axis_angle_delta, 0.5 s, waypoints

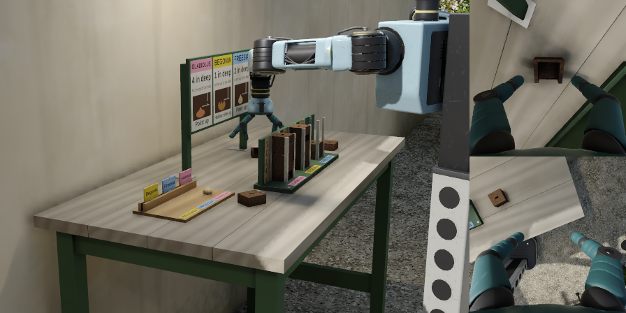R 353 -369 239, 25 0 -97, 1 -100 0, 69, tips 19 -43 131, 19 43 131, -19 92 115, -19 -92 115. L 565 104 67, 0 0 -100, -64 -77 0, 70, tips 19 43 131, 19 -43 131, -19 -92 115, -19 92 115. Base. Camera -868 1554 498, 71 -66 -24, -68 -73 0

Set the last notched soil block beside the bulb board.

right position: 0.0 0.0 0.0; rotation: -0.84 -0.53 -0.08 0.1; gripper: 6.9; index: 0.0 0.1 0.0; middle: 0.0 0.0 0.0; ring: 0.0 0.1 0.0
left position: -0.1 0.0 -4.5; rotation: 0.43 -0.63 -0.64 0.5; gripper: 7.0; thumb: 0.0 0.0 0.0; index: 0.0 0.0 0.0; middle: 0.0 0.1 0.1; ring: 0.0 0.0 0.0
base: 0.0 0.0 0.0
